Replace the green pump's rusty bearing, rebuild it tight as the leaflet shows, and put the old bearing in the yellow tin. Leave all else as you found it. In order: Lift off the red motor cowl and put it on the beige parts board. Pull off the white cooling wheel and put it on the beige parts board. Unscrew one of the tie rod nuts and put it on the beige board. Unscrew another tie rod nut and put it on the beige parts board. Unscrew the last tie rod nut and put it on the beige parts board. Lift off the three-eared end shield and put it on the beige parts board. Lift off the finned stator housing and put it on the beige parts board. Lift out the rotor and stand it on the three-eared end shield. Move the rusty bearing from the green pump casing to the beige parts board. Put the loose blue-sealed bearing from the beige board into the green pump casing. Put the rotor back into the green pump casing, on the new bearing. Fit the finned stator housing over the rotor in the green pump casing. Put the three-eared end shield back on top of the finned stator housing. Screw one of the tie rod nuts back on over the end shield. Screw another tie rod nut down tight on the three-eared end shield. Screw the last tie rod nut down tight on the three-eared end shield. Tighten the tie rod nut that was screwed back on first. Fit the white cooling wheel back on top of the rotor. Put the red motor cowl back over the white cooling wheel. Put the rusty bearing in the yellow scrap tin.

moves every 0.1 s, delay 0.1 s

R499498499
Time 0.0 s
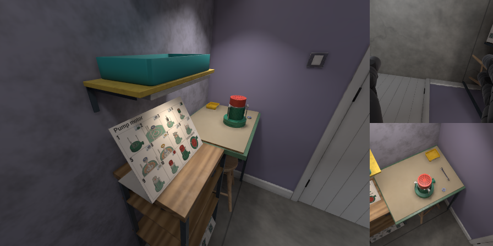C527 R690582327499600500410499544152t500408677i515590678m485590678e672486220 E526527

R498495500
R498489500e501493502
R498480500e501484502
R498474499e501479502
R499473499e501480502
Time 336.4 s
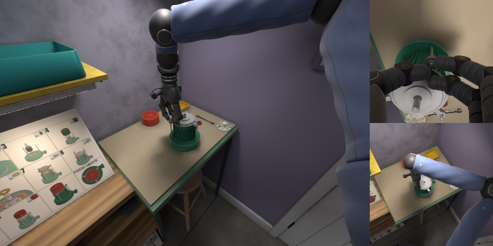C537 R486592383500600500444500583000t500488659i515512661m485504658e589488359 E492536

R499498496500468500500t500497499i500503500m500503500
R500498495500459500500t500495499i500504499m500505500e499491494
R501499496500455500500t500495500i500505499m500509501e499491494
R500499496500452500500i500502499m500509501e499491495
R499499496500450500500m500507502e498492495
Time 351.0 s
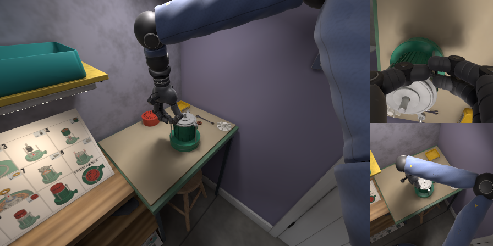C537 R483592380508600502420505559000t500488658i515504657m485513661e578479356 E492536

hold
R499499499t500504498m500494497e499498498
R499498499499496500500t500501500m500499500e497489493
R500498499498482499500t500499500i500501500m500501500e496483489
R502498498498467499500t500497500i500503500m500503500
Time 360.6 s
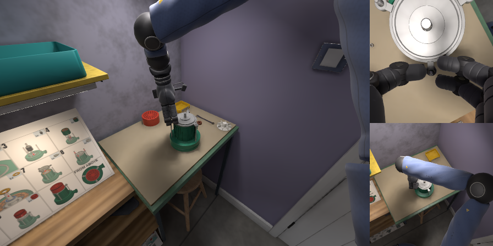C537 R486591382512599503523500403013t500482659i515517660m485517660e569461344 E492536

R496498501495452499500e490490491
R496499501494452499500e490491491
R497499501494451498500e488491491
R496501500494450498500
R496501499494450498500e487492492
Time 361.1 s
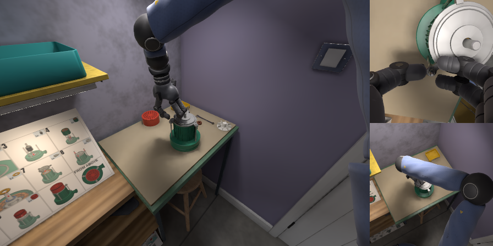C537 R484591384512599503591490460013t500482659i515517660m485517660e563454338 E492536

R495500499494450499500e486490490
R496499498495454499500
R497499498497471499500
R499499499499489500500
hold
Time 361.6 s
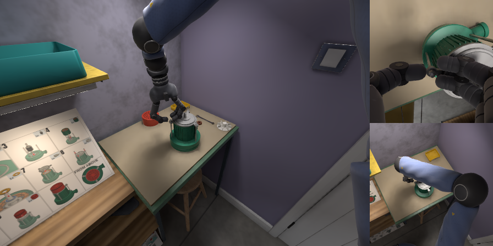C537 R483592384512599504591487539013t500482659i515517660m485517660e556449333 E492536

R500499499
Rt500505500i500496500m500496500
R499498498500502500500i500495500m500495500e502505506
R499499498500503500500t500505500m500495500e504507509
R499499499500501500500t500504500i500495500m500495500e503506507
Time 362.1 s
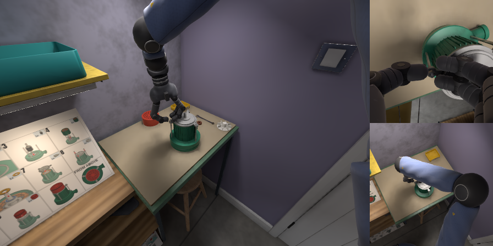C537 R483592384512599504591488539007t500485659i515514660m485514660e558450333 E492536

R499499499500498500500t500504500i500495500m500499500e500504503
R499499499500500500500t500501500i500495500m500500499
R499499499501505500500t500501498i500500499m500497498
R501499499503523500500t500503497i500499498m500494497
R502499499505540501500t500505496i500498498m500492497
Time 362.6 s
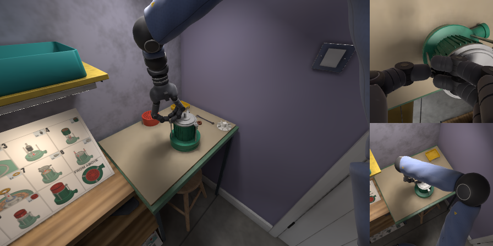C537 R483592384512599504592488537000t500488659i515508660m485513661e559451335 E492536

R503499499506548501500t500506496i500497498m500492496e511512513
R503499499507550501500i500497499m500491496
R502499498507550501500t500507496
R502499497506549501500e510512511
R502499497506548501500i500499500
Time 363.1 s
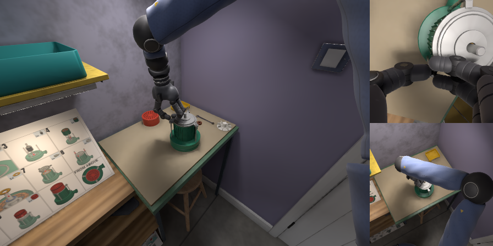C537 R485592384513599504588491454000t500488658i515505657m485513661e565457341 E492536

R502499496507548501500
R501499496507548501500e508512510
R501499495507548502500e506511509
R500499495506548502500e506511509
R499500495506547502500e506512510
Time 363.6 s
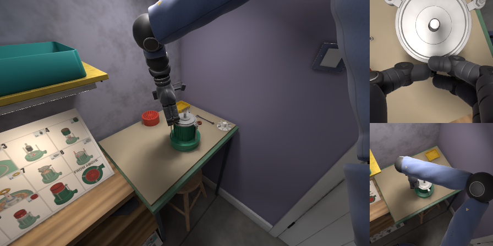C537 R486592382513599504518502402000t500488659i515505657m485513661e570462345 E492536

R499500495506548501500e505513510
R498500495506548501500e504513510
R498500496507548502500e504513510
R497500496507547502500e504512510
R497500496506547502500e502512509
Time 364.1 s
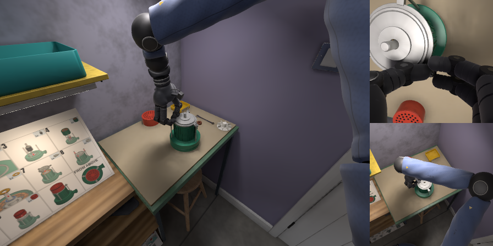C537 R486592381513599504435512425000t500488659i515505657m485513661e572468349 E492536

R496500497506548502500e501513509
R496500497507548502500e501513509
R496500498507548502500e500512509
R496500499506548502500e499512509
R496500499506548502500e500513509
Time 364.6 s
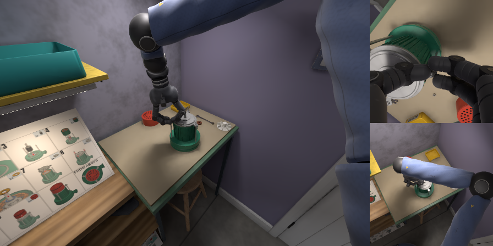C537 R484592380513599504401513506000t500488659i515505657m485513661e573473353 E492536

R496500500505542501500e500511508
R497500499503524501500
hold
hold
R499499499t500507496e498497498
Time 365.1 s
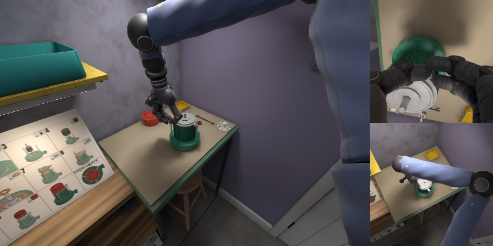C537 R483593380513599504420508560000t500488659i515505657m485513661e573477356 E492536

R499498499500497500500t500503498m500496498e496489492
R500497498498481499500t500499500m500501500e494483488
R501497498495463498500t500498500i500502500m500502500
R502497498494454498500t500496500i500504500m500503500e498488491
R503498499493452498500t500496500i500506500m500505500
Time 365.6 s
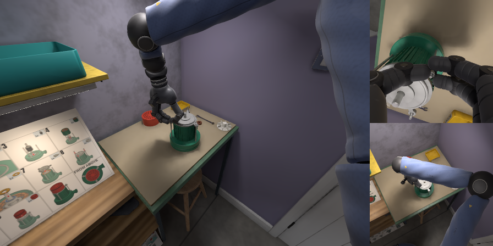C537 R483592380514599504407511535000t500487659i515505657m485513661e571471352 E492536

R503497499493452498500t500496500i500509502m500503500e499490492
R502498500494452498500i500508502m500501499
R502498500494452498500i500506502
R502498501494454498500
R501498501494457499500
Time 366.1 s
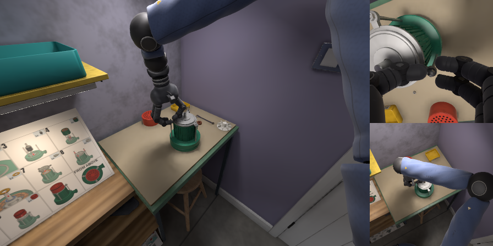C537 R485591380514599504416514448011t500482659i515515659m485517660e571465347 E492536

R501499501494457498500
R501499502494454498500
R499498502494452498500e494491494
R499498502494452498500
R498498502494452498500e491491492
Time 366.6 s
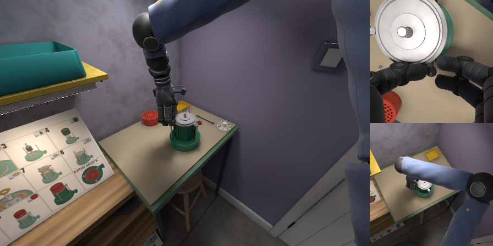C537 R486592382513599504485506401012t500482659i515516660m485517660e569461344 E492536

R499499502494452498500
R498498502494452498500e490490491
R497499502493452498500
R496499501493452498500e488491492
R496500501494452498500e488491491
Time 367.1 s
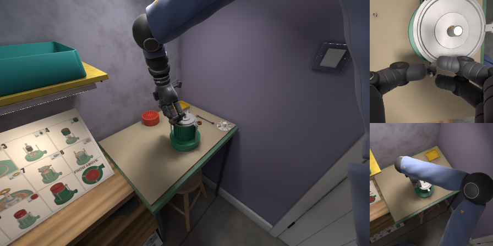C537 R485591383514599504568494427012t500482659i515516660m485517660e563456339 E492536

R496500500494451498500e487491491
R496500499493450498500e487491491
R496500499493450498500e487491491
R496500499494452499500e487491490
R497499499496467499500e491494493
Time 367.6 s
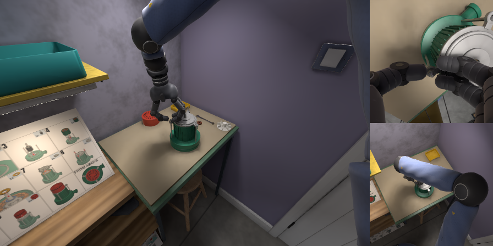C537 R483592384514599504598486511012t500482659i515516660m485517660e556450333 E492536

R499499498498486500500
hold
hold
R499499499501502500500t500504500i500498501m500497500e501505505
R498498499501503499500t500506500i500496501m500495500e504508509
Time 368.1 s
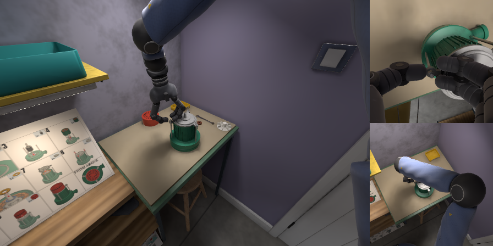C537 R483593384513599504590487540012t500482659i515516660m485517660e554448331 E492536

R499499499500501500500i500495500m500495500e506509511
R499499499500499500500t500504500i500495500m500495500e507509510
R499499498500500500500t500504500i500495500m500500499e506509510
R499499498500502500500t500499499i500495500m500500499e506510511
R499499499500500500500t500505496i500496498m500494497e506510511
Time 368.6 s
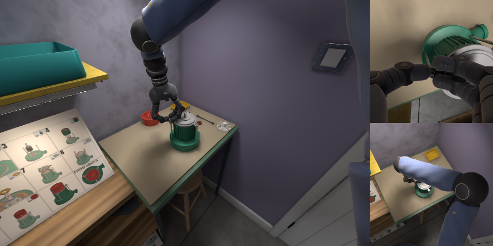C537 R483592384513599504591486539001t500488659i515510660m485513661e558451335 E492536

R499499499500498499500t500510492i500493494m500489494e505510510
R499499499500500499500t500515490i500491493m500485492e505510510
R499499499500502500500e506510510
R500499499500500500500t500515489i500494497m500483491e507510510
Rt500516490i500495498e506509509
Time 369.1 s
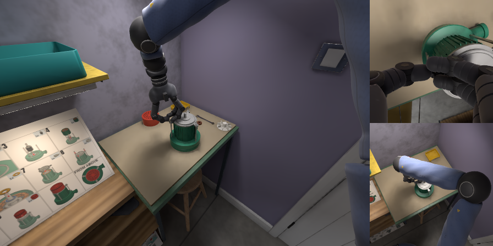C537 R483592384513599504591486538000t500489658i515502655m485514661e561456340 E492536

Rt500514491i500496499m500483492
R500499499501505500500t500515490i500496498m500483491
R501499500503523501500t500516489i500495497m500482490
R502499500506541502500t500515490m500482491
R503499499507548502500t500516489m500481490
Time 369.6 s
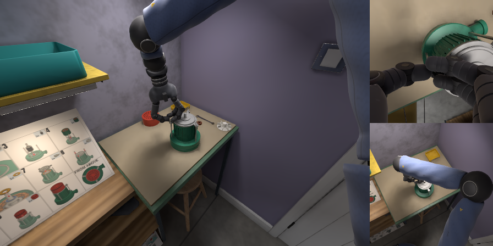C537 R483592384513599504596486525000t500489659i515501656m485514661e564459343 E492536

R503499498507549502500e509512510
R503499498506549502500t500517488i500494496
R502499497506548501500
R502500496507547501500e506511508
R501500496506540501500e502502501
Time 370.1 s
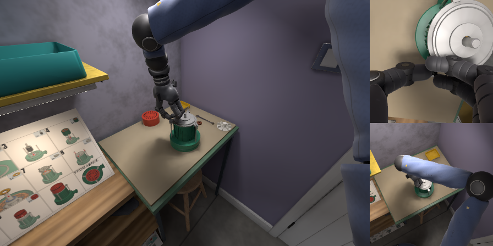C537 R485592384513599504579492439000t500489659i515501656m485514662e570465348 E492536

R501500496504532501500e501501500
R500500497504527501500e502504503
R500500497504526501500
R500500497504526501500
R499499497504526501500
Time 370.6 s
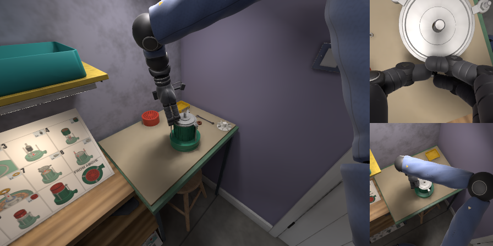C537 R486592383513599504528500404000t500489659i515501656m485514662e571467349 E492536

R499500497504526501500
R499500497503526501500e502506504
R499500497503526501500
R499500497504526500500e498499500
R499500497504526501500e494491494
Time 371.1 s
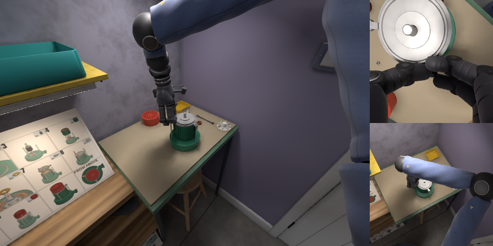C537 R486592382513599504479506402000t500489660i515501656m485514661e573470351 E492536

R498499497504526501500
R498500497504526501500
R498500497504526501500e500506505
R498500497504526501500
R498500497504526501500e500505504
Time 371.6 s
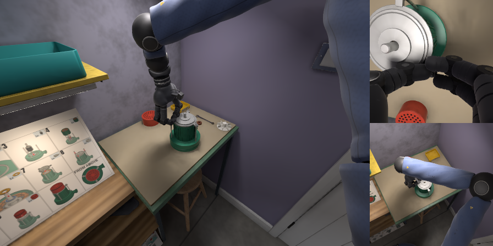C537 R486592381513599504435512425000t500489660i515501657m485514661e573469350 E492536

R498499498503527501500e495496497
R498499498503526500500e493492494
R497500498504526500500
R497500498504526501500e500504504
R497500498504526501500
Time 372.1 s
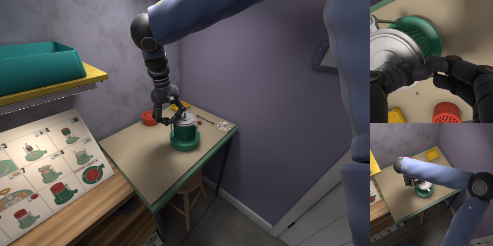C537 R485592380514599504407514465000t500489660i515501657m485514661e572468349 E492536

R497500498504526501500
R497500499504526501500
R497500499503526501500e498501500
R497500499503526501500
R497499499504526501500e498502502
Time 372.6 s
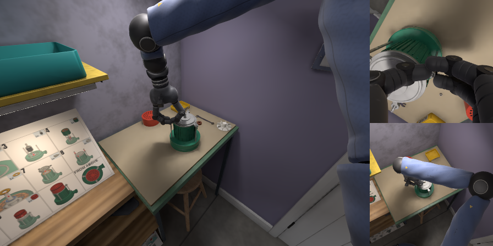C537 R484592380513599504402512515000t500489660i515501657m485514661e572470351 E492536

R497500500504527501500e497500501
R497500500504526501500e493492495
R497500500504526501500e494494496
R497500500504526501500
R498499501503526501500
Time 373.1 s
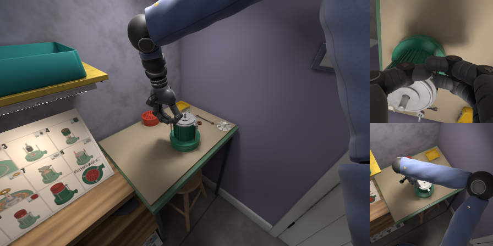C537 R483593380513599504421508560000t500489660i515501657m485514662e569467350 E492536

R498499501503526501500e501508506
R498499501504526501500
R498500501504525501500
R498499501502517501500t500517488i500494496m500480489
R499499500
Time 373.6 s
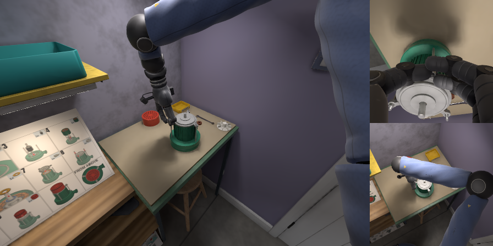C537 R482593381514599504458502591000t500490659i515501657m485514662e570471352 E492536

hold
hold
Rt500510494i500497498m500488494
R499498499500496499500t500501500i500499500m500499500e498497498
R500497498498480499500t500499500i500501500m500501500e497493495
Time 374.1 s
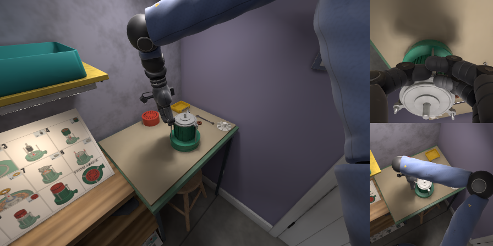C537 R482593381513599504464501593000t500490660i515501657m485514662e571472352 E492536

R501497497495462498500t500497500i500503500m500503500
R502497497493453498500t500496500i500504500m500505500e498490492
R502498497493451498500t500493500i500512502m500506499
R501498497493452498500t500495499i500512502m500502498e498490492
R502498498494452498500i500510502m500500498
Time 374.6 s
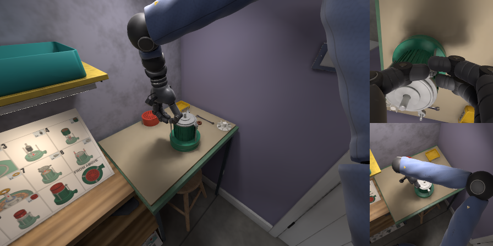C537 R483592380514599504415510551004t500485660i515506657m485518662e569466348 E492536

R502498499494452498500m500498499e498490491
R503498500493452498500
R502497500493452498500i500501501e496489491
R502498500493452498500i500501501
R502498501494452498500e494490491
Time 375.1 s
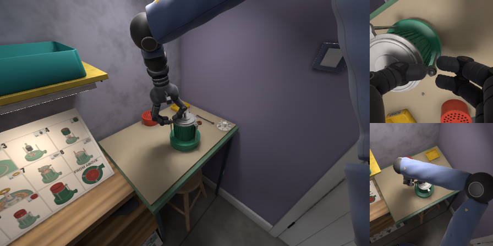C537 R485591380513599504408514464012t500482659i515516659m485517660e567460343 E492536

R501499502494452498500
R501498502494452498500e492490491
R500498502494452498500
R500498502493452498500e491491491
R499499502493452498500
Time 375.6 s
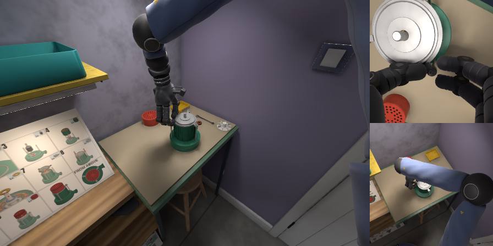C537 R486591382514599504472508404012t500482659i515516660m485517660e564454338 E492536

R499498503494452498500e489490490
R498499502494452498500
R497499501494451498500e486491490
R497501501493450498500
R496501501493450498500e484492490
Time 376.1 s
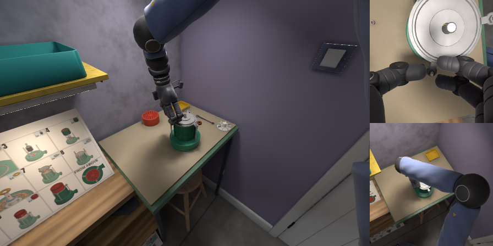C537 R485591383514599504558495419012t500482659i515516660m485517660e557448332 E492536

R496500501493450499500e484491489
R496499500494456499500
R498499499497475499500
hold
hold
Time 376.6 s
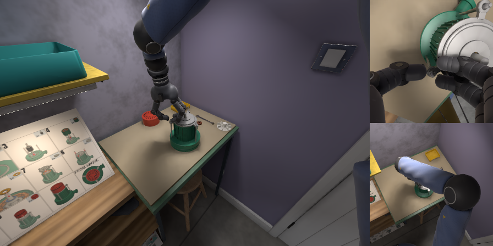C537 R484592384514599504598487485012t500482659i515516660m485517660e550444326 E492536

Rt500502500i500498500m500498500e505505506
R499499499500502500500t500505500i500495500m500495500e508507509
R499499499500501500500t500505500m500495500e508508510
R499499499500499500500t500504500i500495500m500495500e508508510
R498499498500500500500t500504500i500495500m500495500e508508511
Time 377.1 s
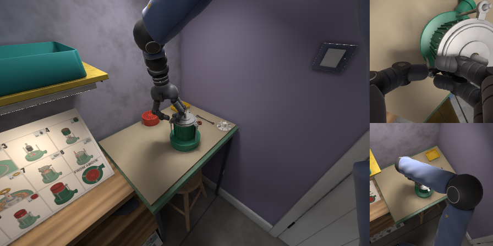C537 R484592384513599504598487484005t500486659i515513660m485513660e552446328 E492536

R499499499501502500500t500504500i500495500m500499499e508508511
R499499499500500500500t500499500i500500499m500498499e507508510
Rt500505496i500497498m500493496e506509510
Rt500510492i500493495m500488493e506509510
R499499499501501500500t500515489i500489493m500485491e507510511
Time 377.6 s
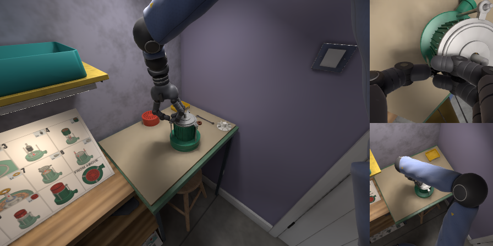C537 R484592384513599504598488484000t500488659i515508659m485513661e557449333 E492536

Re506510511
R499499499500499500500t500516489i500494497m500483490e505509510
Re506511511
R499499499500503500500m500482490e509513513
R500499499502514500500i500494497e512516516
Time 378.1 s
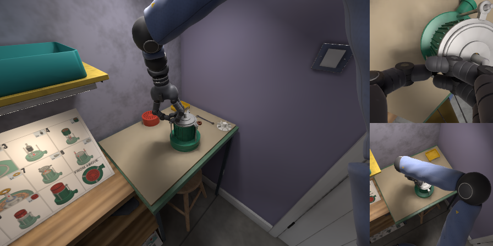C537 R484592384513599504598488485000t500489659i515501656m485513661e560453337 E492536

R501499498503523501500
R501499498504527501500
R501499498504528501500
R501499498504528501500
R501499498503526501500t500516489m500480489
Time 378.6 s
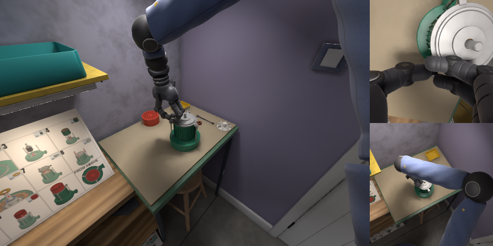C537 R485592384513599504585491448000t500489659i515501656m485514662e566459342 E492536

R501499498503520500500
R500499498502514500500e500503502
R500499498501510500500
R500499498501509500500
R501499498501509500500
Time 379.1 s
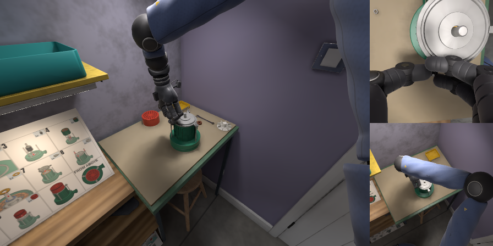C537 R485592383513599504563494422000t500489659i515501656m485514663e567461344 E492536

R501499498502510501500
R501499498503516501500
R501499497503523501500m500479487
R501499497504527501500e503506505
R502499497504528501500
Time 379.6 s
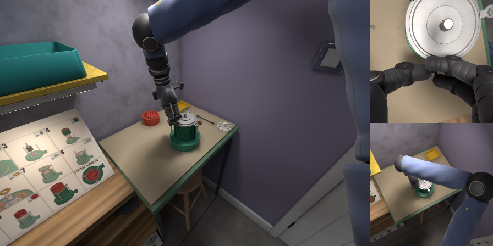C537 R485592383513599504539498408000t500489659i515500656m485513663e570463346 E492536

R501499497504528501500
R501499497504527501500
R500500497504527501500e500502502
R500500497504528501500e498498499
R499500497504528501500
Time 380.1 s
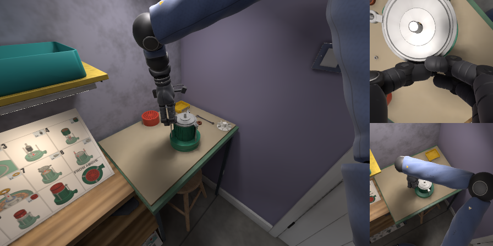C537 R486592382513599504489506401000t500489659i515500656m485514663e571466347 E492536

R499499499499495500500
hold
hold
hold
hold
